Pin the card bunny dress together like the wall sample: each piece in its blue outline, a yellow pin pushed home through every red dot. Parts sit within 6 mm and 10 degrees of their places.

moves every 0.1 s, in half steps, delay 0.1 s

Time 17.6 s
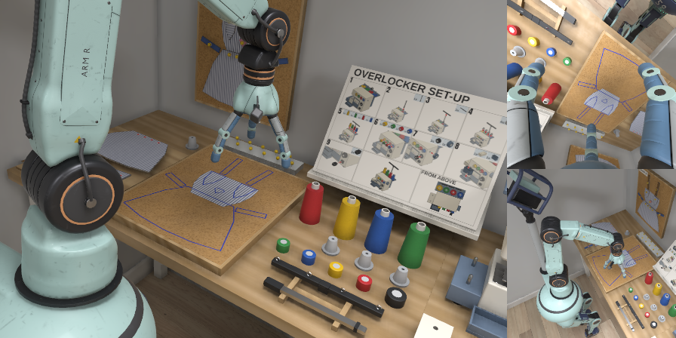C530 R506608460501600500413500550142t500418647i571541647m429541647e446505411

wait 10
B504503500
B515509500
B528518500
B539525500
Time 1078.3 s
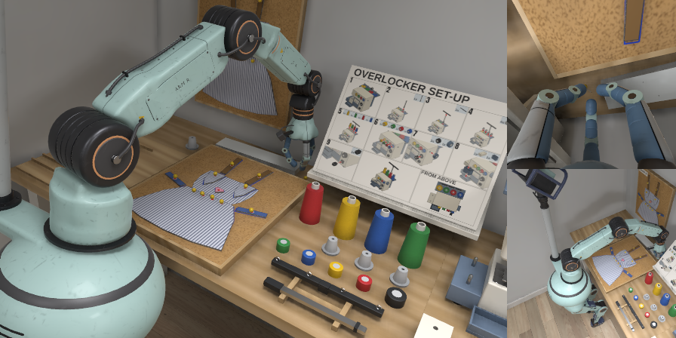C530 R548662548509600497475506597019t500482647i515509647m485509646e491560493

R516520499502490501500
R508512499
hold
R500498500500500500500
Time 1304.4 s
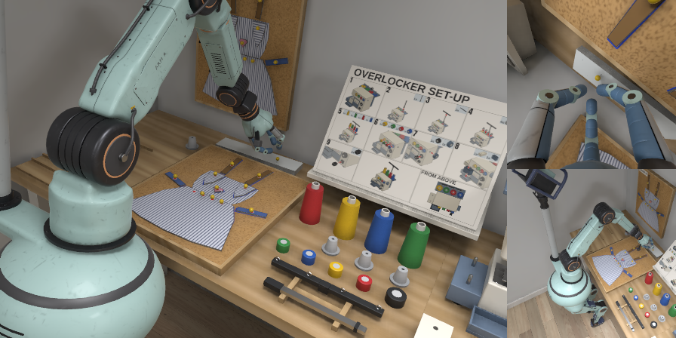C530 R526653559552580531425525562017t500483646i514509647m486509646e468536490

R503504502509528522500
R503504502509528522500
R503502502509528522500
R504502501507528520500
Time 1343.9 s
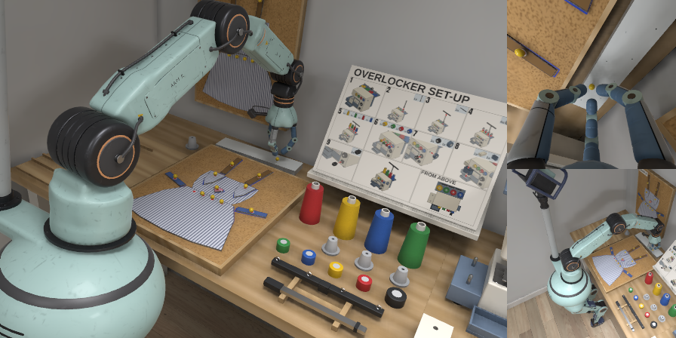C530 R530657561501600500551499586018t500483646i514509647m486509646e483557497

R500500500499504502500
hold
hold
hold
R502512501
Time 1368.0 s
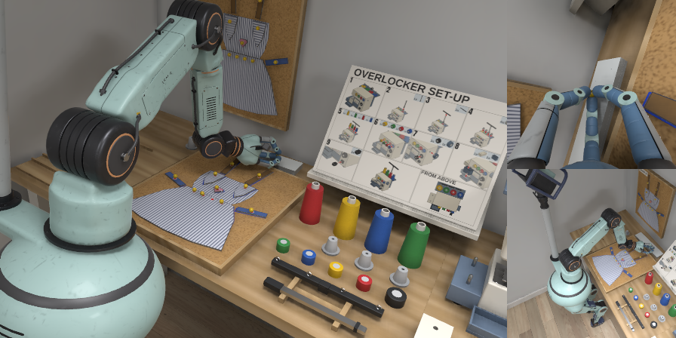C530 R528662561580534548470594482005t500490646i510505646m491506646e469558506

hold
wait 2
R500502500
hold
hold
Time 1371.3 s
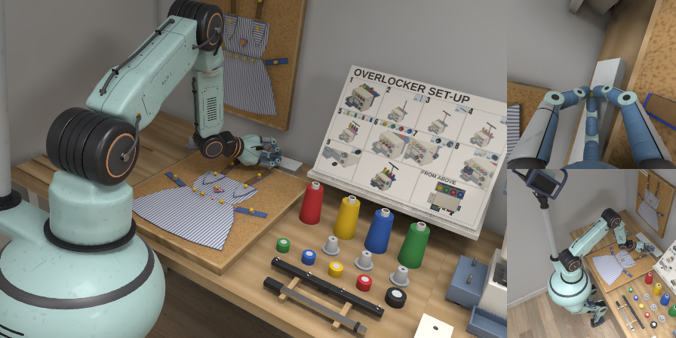C530 R529663561580534548470594483005t500490646i509505646m491506646e469558506

Ri491497496m509494495
hold
hold
hold
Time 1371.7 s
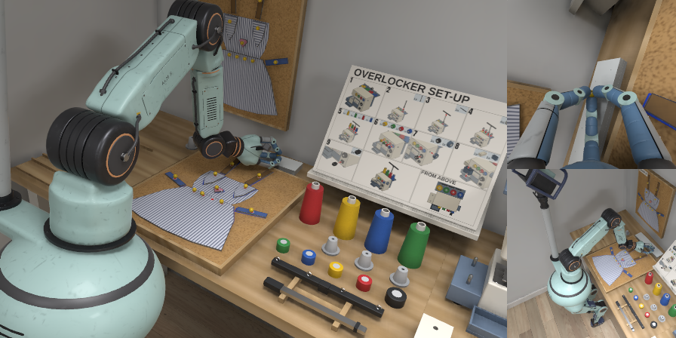C530 R529662561580534548470594482005t500490646i510506646m491506646e469558506

hold
R498500499
R498498499
hold
hold
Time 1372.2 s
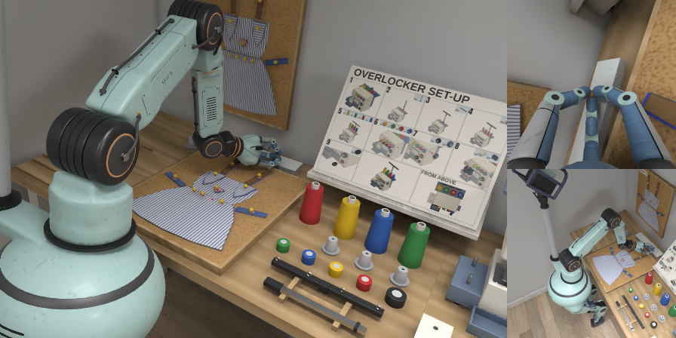C530 R528662560580534548470594482005t500490646i509506647m490506646e469557506

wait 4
R500502500
hold
hold
hold
R500502500
hold
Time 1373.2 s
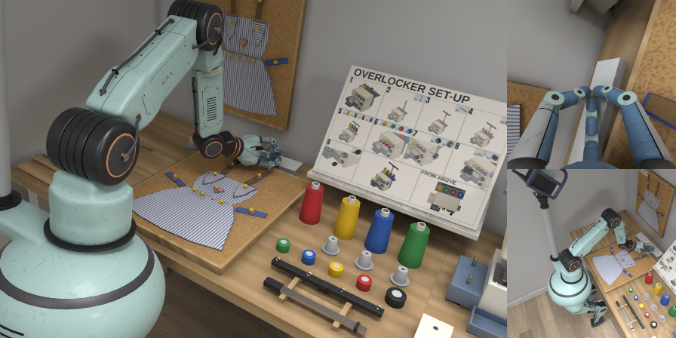C530 R529663560580534548470594483005t500490646i509506646m490505646e469558506

R500500500
hold
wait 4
R498500499
R497498498
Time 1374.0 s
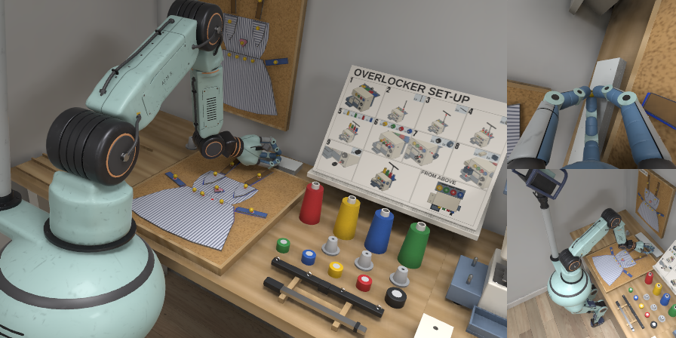C530 R528663560580534548470594482005t500490646i509506646m490505646e469558506

Ri491496495m510496495
hold
R500500500
hold
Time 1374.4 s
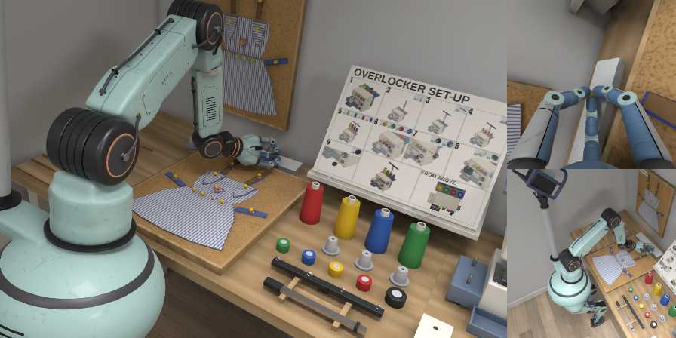C530 R528662560580534548470594482005t500490646i509506646m491506646e469557506

hold
hold
hold
R500502500
hold
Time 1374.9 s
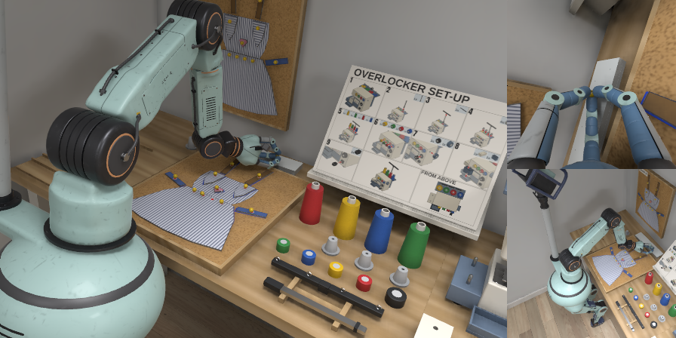C530 R528662560580534548470594482005t500490646i509506646m491506646e469558506

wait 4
R500500500
hold
hold
R499500502
R499498504497500500500
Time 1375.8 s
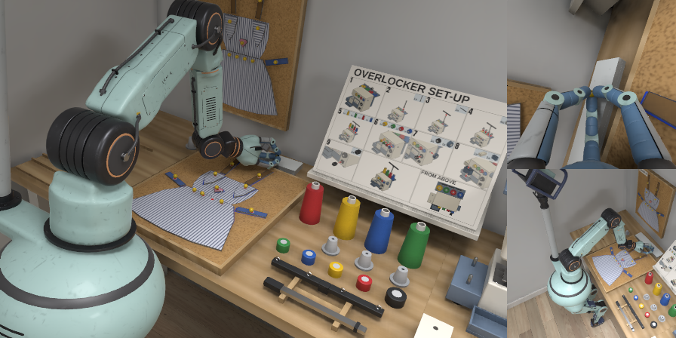C530 R528662560580534548470594482005t500490646i509506646m491506646e469558506

hold
R499500502500500500500
hold
R500500500m509494494
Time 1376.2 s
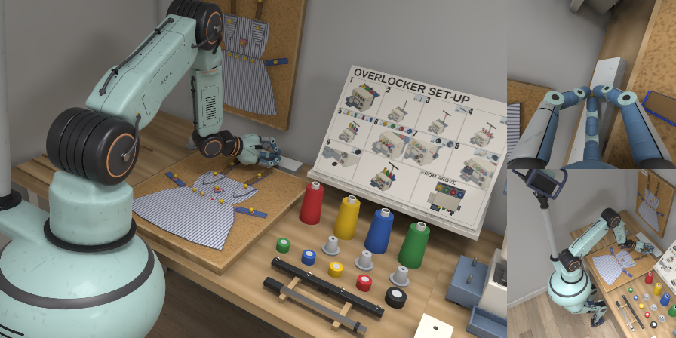C530 R528662561580535548470594482005t500490646i510506646m491506646e469557506

hold
hold
hold
hold
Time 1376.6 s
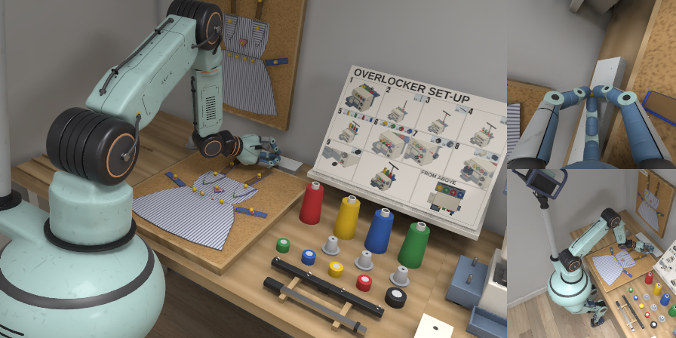C530 R528662561580535548470594482005t500490646i510505646m491506646e469557506

hold
R500502500
hold
R500502500
R500500500
hold
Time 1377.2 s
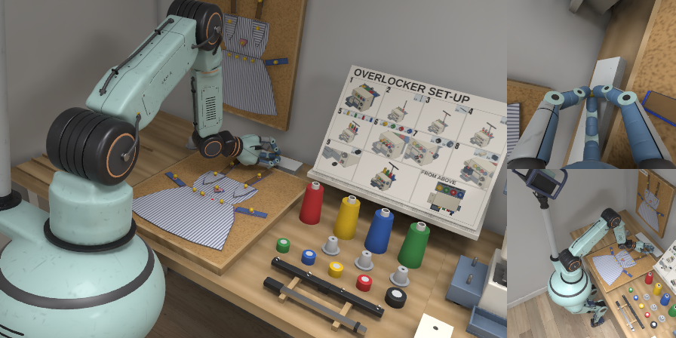C530 R528662561580535548470594482005t500490646i510505646m491506646e469558506

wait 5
R499502502503500500500
hold
hold
R500500500t500506497i490497495m508494495
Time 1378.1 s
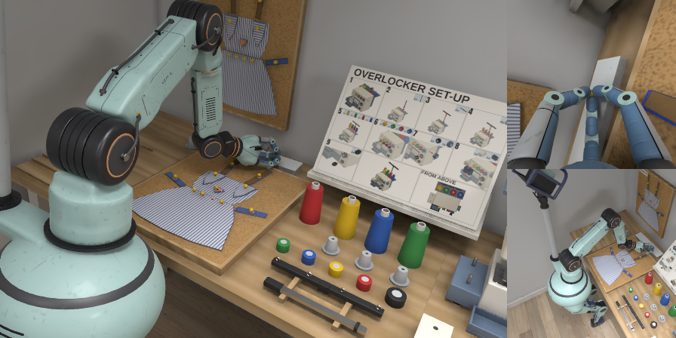C530 R528663561581534549471594483005t500490646i510505646m491506646e469558506

hold
hold
R502500501
hold
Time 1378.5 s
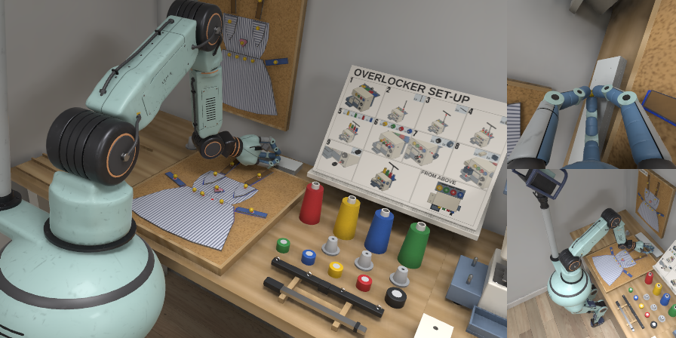C530 R528663561581534549471594483005t500490646i510505646m491506646e469558506

R502500501
hold
hold
hold
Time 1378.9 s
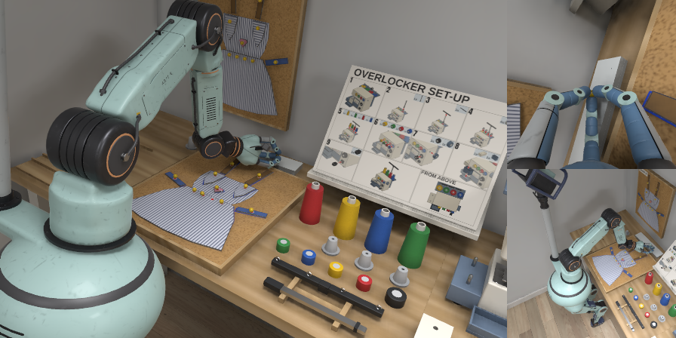C530 R528663561581534548471594483005t500490646i510505646m491506646e469558506

hold
hold
R500502500
hold
R500500500
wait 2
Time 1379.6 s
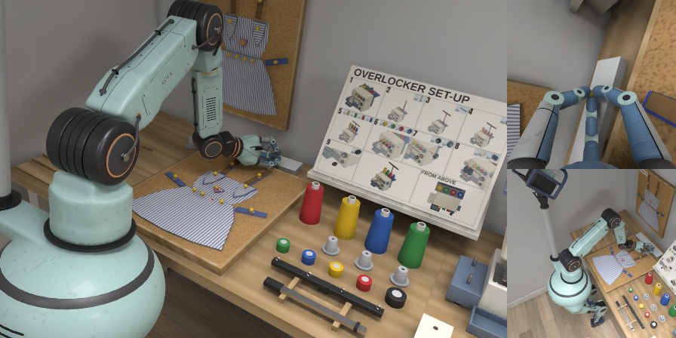C530 R528663561581534549471594483005t500490646i510505646m491505646e469558506

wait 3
R502500501
R503500502
R503500502
Rm507495496
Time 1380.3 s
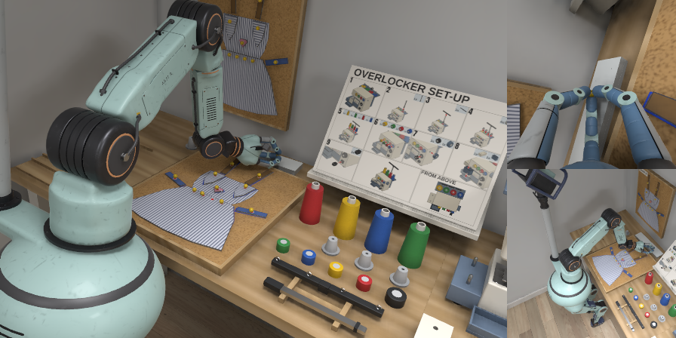C530 R529663561580534548470594483005t500490646i510505646m491505646e469558506

hold
hold
hold
hold
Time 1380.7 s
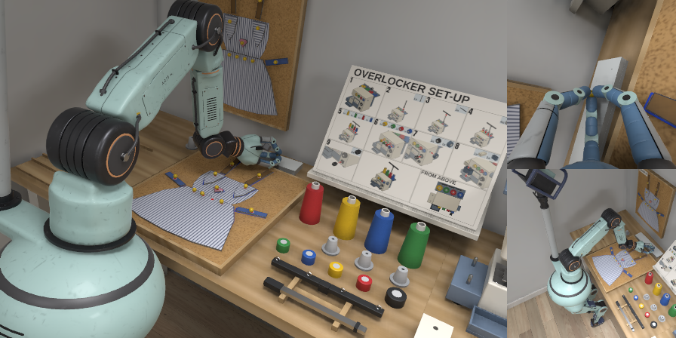C530 R529663561580534548470594483005t500490646i510505646m491506646e469558506

hold
R500502500
hold
R500500500
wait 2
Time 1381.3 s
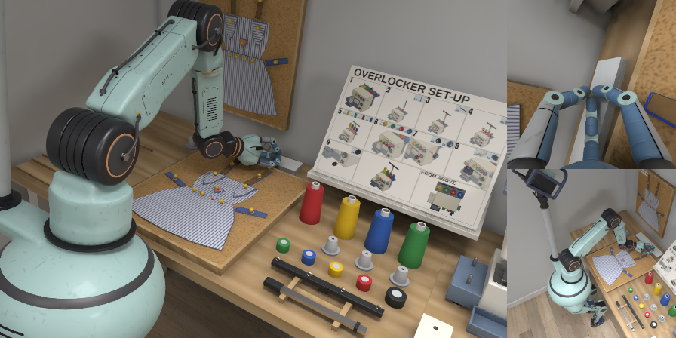C530 R529663561580534549470594483005t500490646i509505646m491505646e469558506

hold
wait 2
R503500500497500500500
hold
hold
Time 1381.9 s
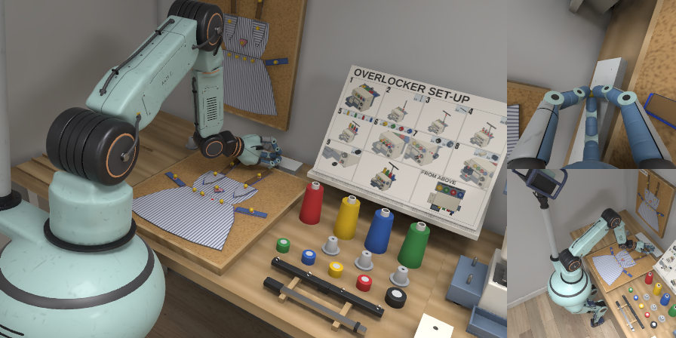C530 R529663561580535548470594482005t500490646i509505646m490505646e469558506

R501500498
hold
hold
hold
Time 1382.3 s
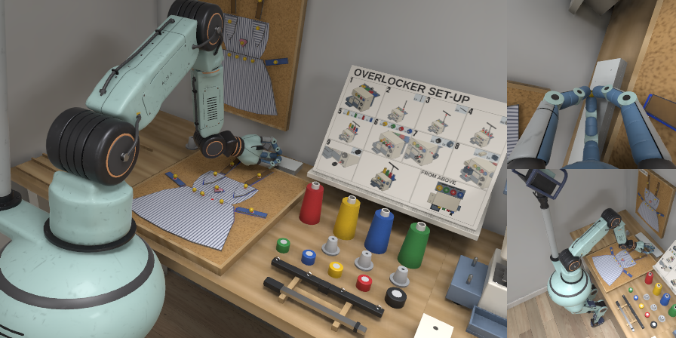C530 R529663561580535548470594482005t500490646i509505646m490505646e469558506

hold
hold
R500502500
hold
R500500500
Rm509497496
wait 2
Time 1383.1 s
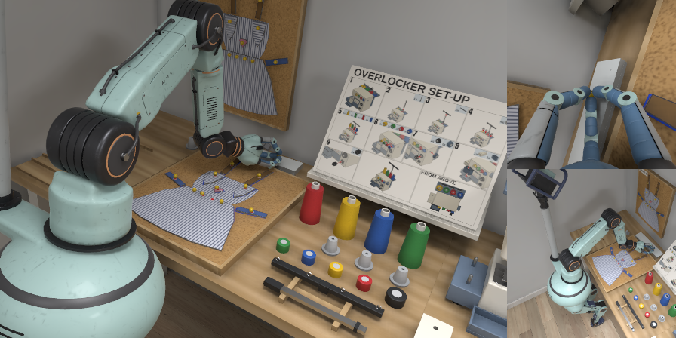C530 R529663561580535548470594482005t500490646i509505646m490505646e469558506

hold
hold
R500500503501502498500
R499500502
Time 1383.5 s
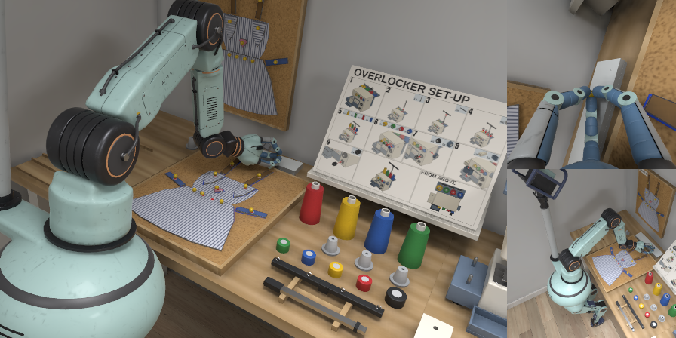C530 R529662561581534548471594482005t500490646i509505646m490506646e469558506

hold
hold
hold
hold
hold
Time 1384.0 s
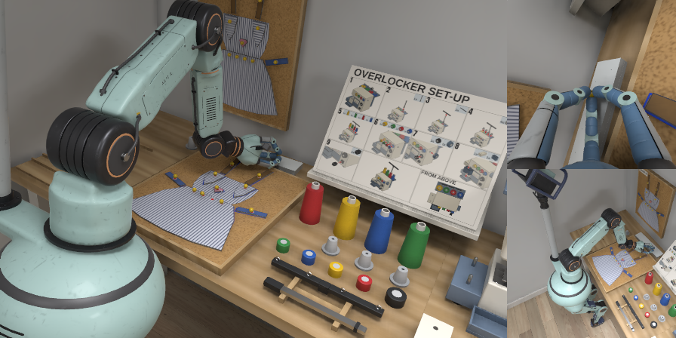C530 R529662561581534548471594482005t500490646i509505646m490506646e469558506

R498502499
R497500498
hold
hold
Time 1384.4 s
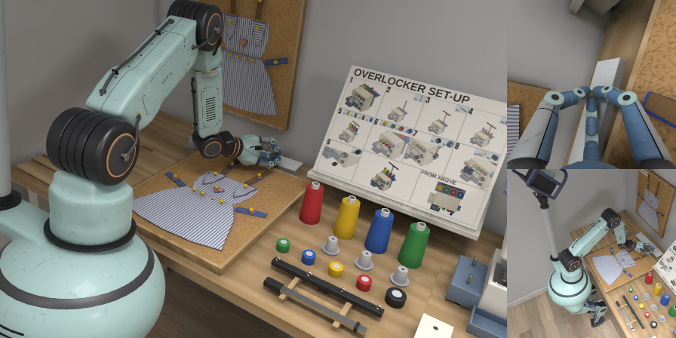C530 R528662560581534548471594482005t500490646i509506646m490506646e469558506

Ri491495495m509495495
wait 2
R500502500
hold
R500500500
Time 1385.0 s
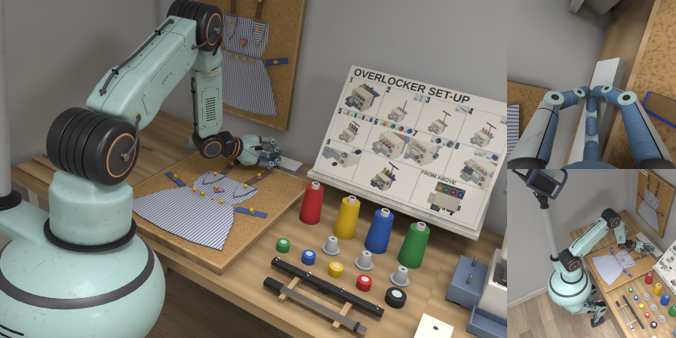C530 R528663560581534548471594482005t500490646i509505646m490506646e469558506

hold
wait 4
R498500499502498501500
R497500498
hold
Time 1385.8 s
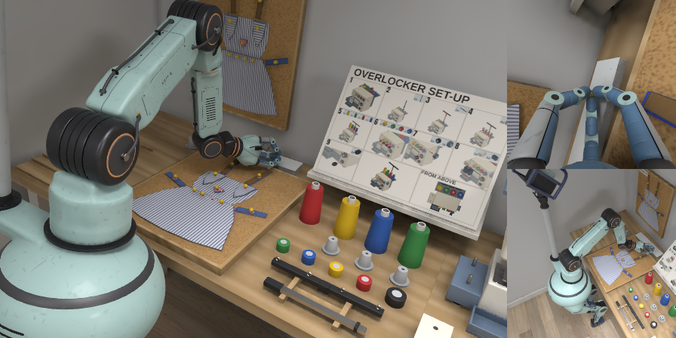C530 R528663560581534548470594483005t500490646i509505646m490506646e469558506

hold
R499500502
hold
hold
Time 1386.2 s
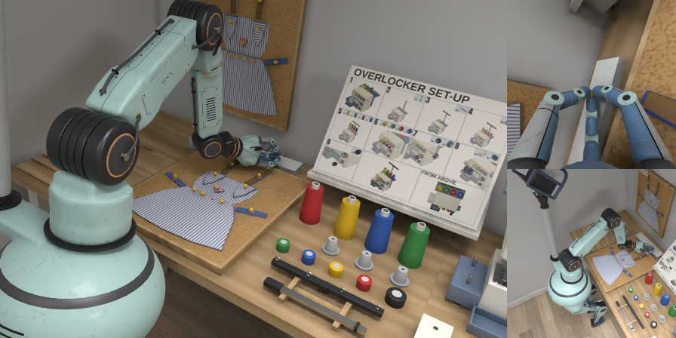C530 R528663560581534548470594483005t500490646i509505646m491506646e469558506

hold
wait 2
R500502500
hold
hold
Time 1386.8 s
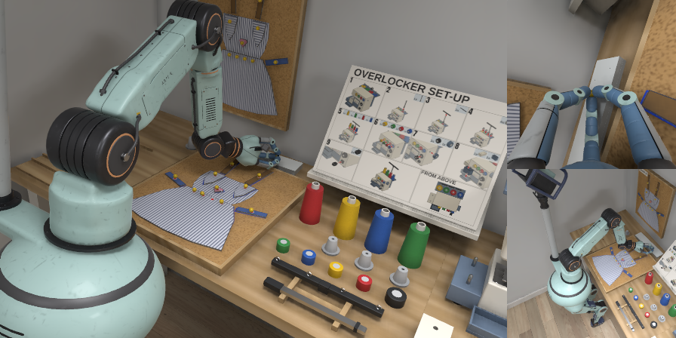C530 R528663560581534548470594483005t500490646i509505646m491506646e469558506

hold
R500502500
hold
R500502500
hold
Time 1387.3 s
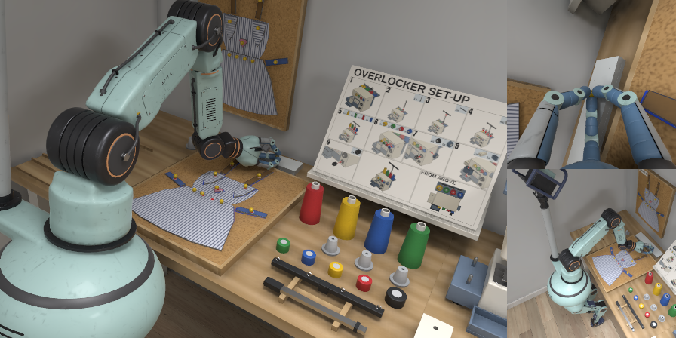C530 R528663560581534548470594483005t500490646i509505646m491506646e469558506

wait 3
R500502500499500502500i491497496
hold
R502502501499500502500
R502502501498500503500
R500502500496500505500
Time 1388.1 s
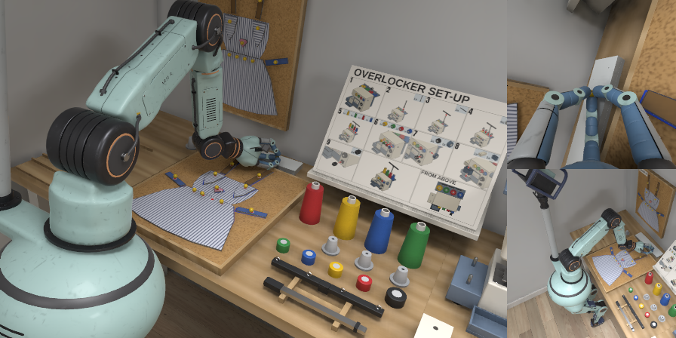C530 R528664560580536548469593482005t500490646i509506647m491506646e469558506

R500502500498500506500
R500502500497500508500
R500500500495500506500
hold
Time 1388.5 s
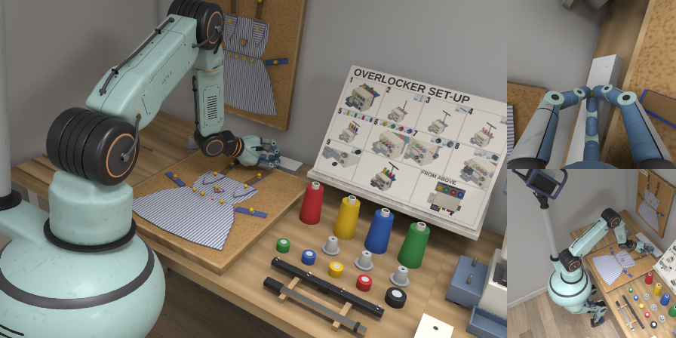C530 R528664560578541547465591479005t500490646i509505647m491506646e469556505

hold
hold
Rt500503499i495498498m504497498
R500498500t500501500i499500500m501500500
Rt500498500i502501500m498501500
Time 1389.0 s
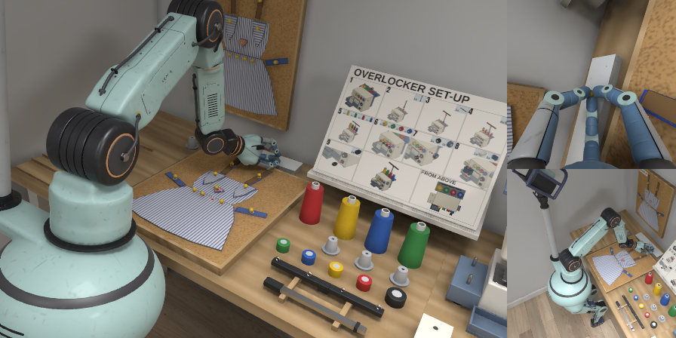C530 R528664560578541547465591479006t500490646i510506647m490506646e469556505

R498498499t500496500i504502500m496502500
R492494497t500493499i506503499m495503499
R486484492t500494500m495502500
R483468489i503502500m497501500
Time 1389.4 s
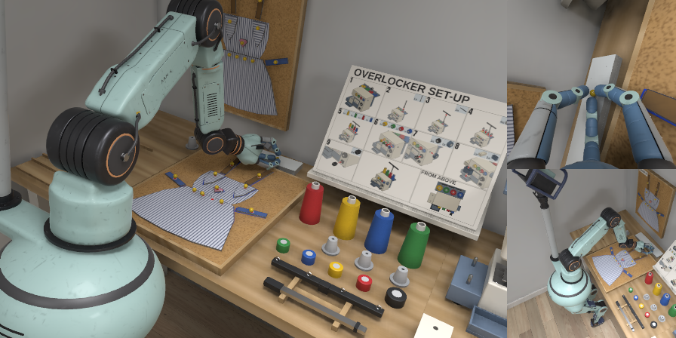C530 R527663560578542547464591478015t500485646i514508646m487508646e468554504

R480454490502500501500t500500501i500500501m499500500
R483448492505504506500i499500500
R489448491509508512500
R495468496513510520500
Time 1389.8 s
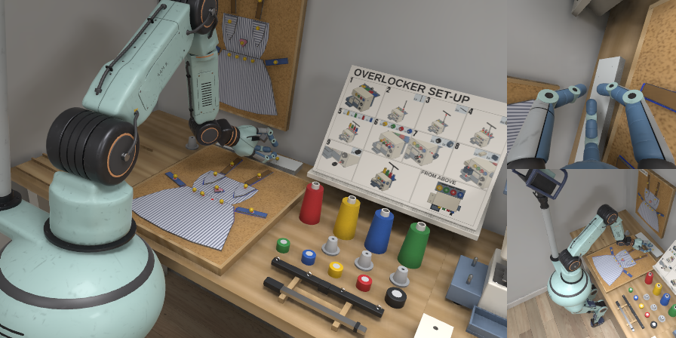C530 R523653558577543547461590482018t500483647i515509647m485509646e465543499

R502490501516514525500
R505500504518516526500
R505502504518516526500
R504502501516518528500
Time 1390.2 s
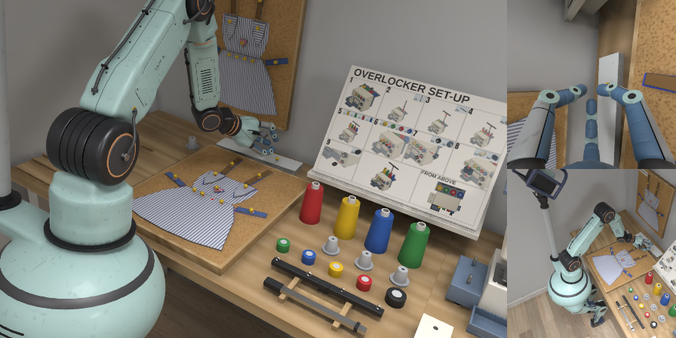C530 R523651558574551544444583497018t500483647i515509646m485509646e465539496

R504502501516518528500
R503502502515520527500
R505502504515520527500
R503502502516520525500
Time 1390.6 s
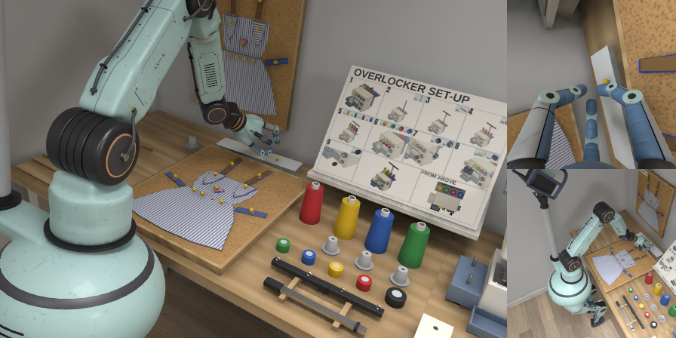C530 R524652558568561541429569516018t500483647i515509646m485509646e465537493

R504500501514520524500
R503500502513522525500
R504502501513522525500
R506504502513524525500
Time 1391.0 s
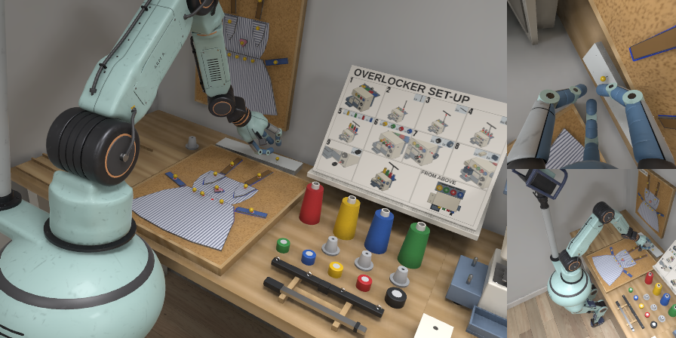C530 R525652558562569538422552535018t500483647i515509646m485509646e466536492

R504504501512524524500
R503502502512524524500
R503502502510524523500
R505502504510524523500
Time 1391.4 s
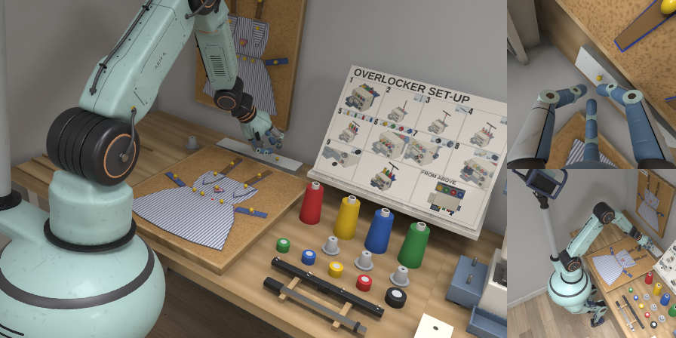C530 R525653559555576533422533553018t500483647i515509646m485509646e467536491

R504502501510526523500
R504502501509528522500
R503504502509528522500
R503504502509528522500
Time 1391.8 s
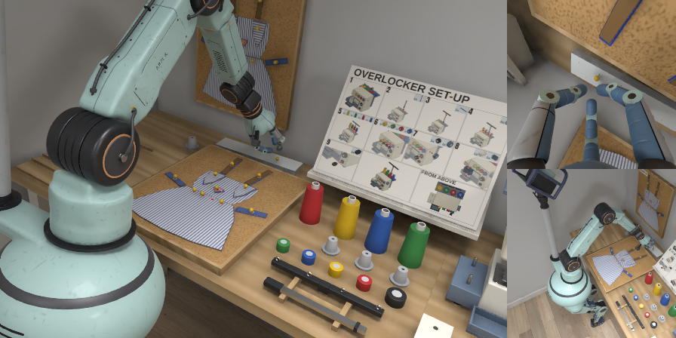C530 R526653559548583529430516570018t500483647i515509646m485509646e469536490

R504502501509528522500
R504502501507528520500
R504504501507530520500
R503504502506530522500
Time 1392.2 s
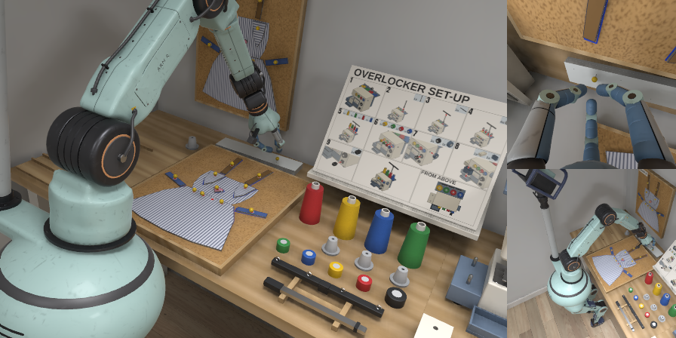C530 R527654559541588524445502584018t500483647i515509646m485509646e471538491

R503502502504530521500
R503502502505530519500
R503504502504530518500
R503504502503530520500
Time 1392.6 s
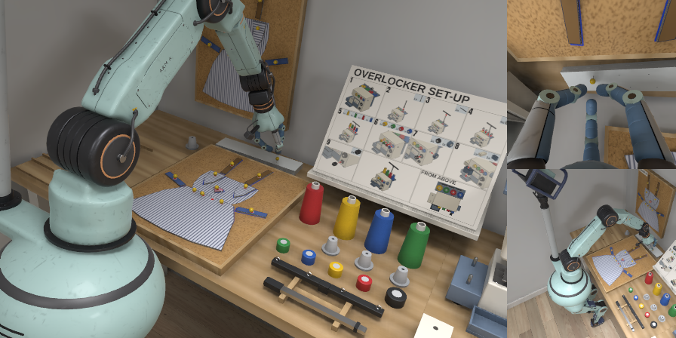C530 R528655560532593520466492594018t500483647i515509646m485509646e474540492

R504502505501530518500
R505502504502532517500
R503502502501532516500
R504502501499532517500
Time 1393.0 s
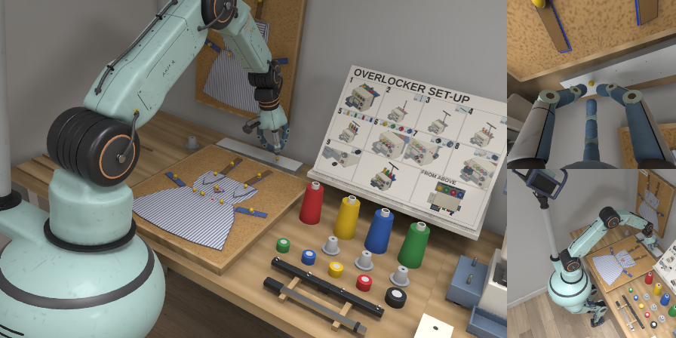C530 R528656560523596514491488599018t500483647i515509646m485509646e476544493

R506504502499532517500
R505504504499532514500
R503504502496532515500
R503502502496532515500
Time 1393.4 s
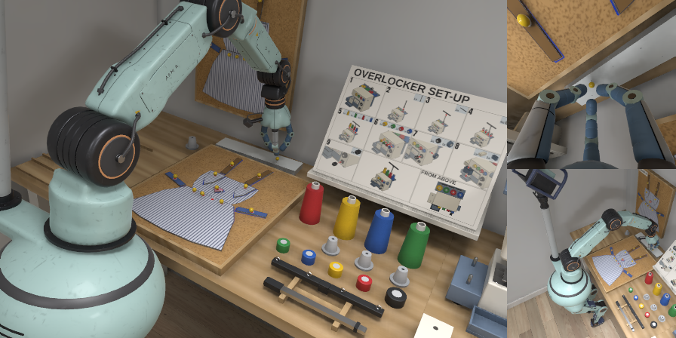C530 R529656560514599509516489598018t500483647i515509646m485509646e479548495

R506502502496532515500
R506502502495532514500
R506504502495532514500
R503502502495528509500
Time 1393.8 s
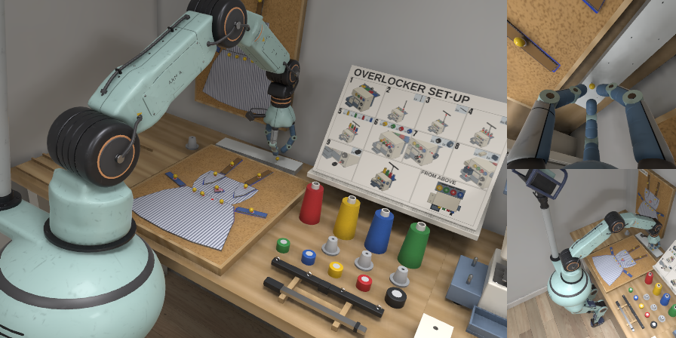C530 R530657561504600503541496591018t500483647i515509646m485509646e483555497

R502502501497520508500
R502502501499510504500
hold
R500500500500500500500
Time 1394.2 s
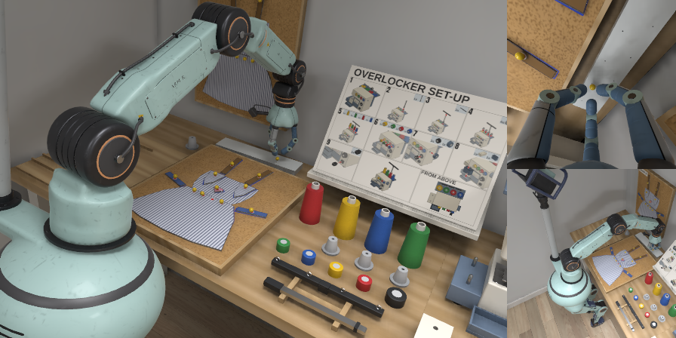C530 R530657561500600501552500585018t500483647i515509646m485509646e484557497

hold
hold
R499512502
R500524503
R500528503498500499500
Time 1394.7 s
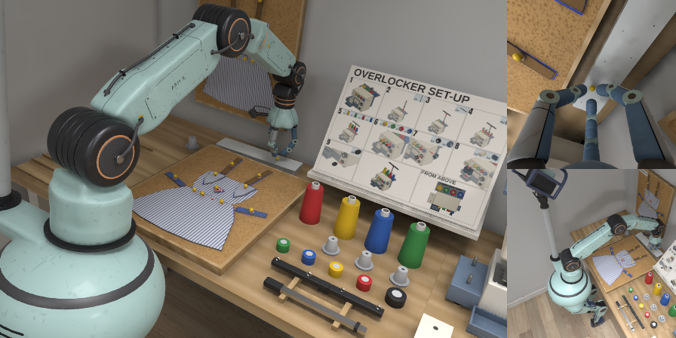C530 R530660561500600501552500585018t500483647i515509646m485509646e484559498

R500524500
R500514500
hold
hold
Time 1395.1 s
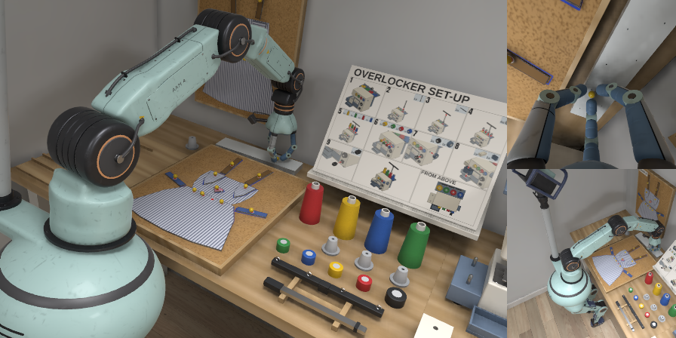C530 R530663561500600500552500585018t500483647i515509646m485509646e485561499

Rt500505500i496498501m503498501
Ri496498501
Rt500506500i496497500m504498500
Rt500506500i494496500m505497500
Rt500505500m505497500
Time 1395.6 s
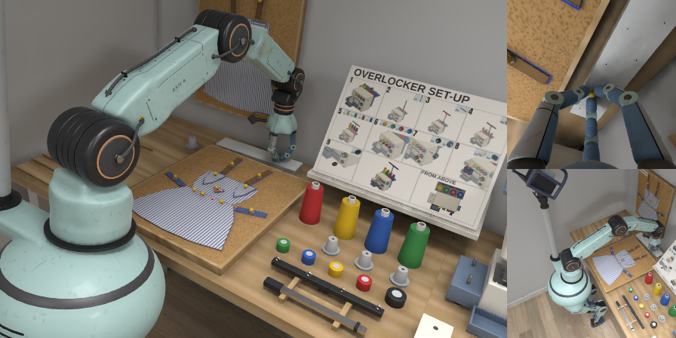C530 R530663561500600500552500585008t500489647i511506647m488507647e485561499

Rt500501499i498499499m501499499
Rt500504497i494496496m506497496
Rt500508495i490494493m510494493
Rt500511494i487492491m513493492
